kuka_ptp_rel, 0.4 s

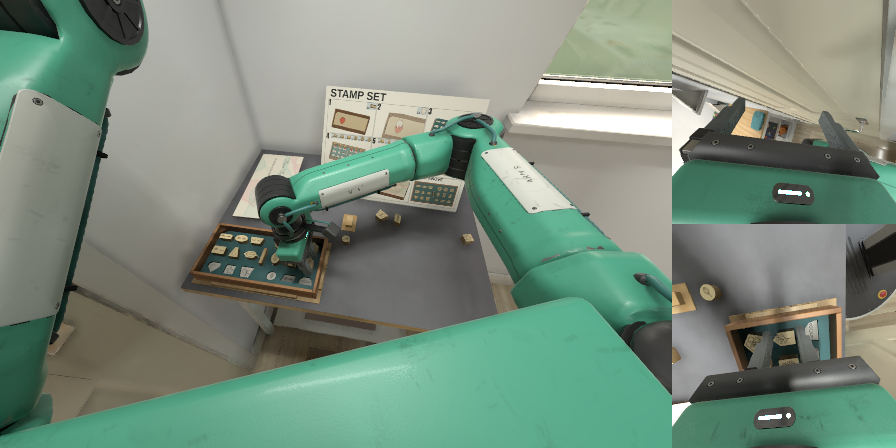R joints 84 17 -97 113 -93 94 28, 418 -14 36, -8 -18 -98, -93 36 1, 35. L joints 117 -16 3 81 -141 -112 -74, 238 296 767, -39 76 -52, 68 -15 -72, 110. Torso joints 546. Base. Head -12 52. Camera 128 -16 549, 60 -13 -79, -21 -98 0

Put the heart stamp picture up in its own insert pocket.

R: PTP_REL {A1 1.08, A2 0.08, A3 1.11, A4 0.49, A5 1.51, A6 0.92, A7 0.25}
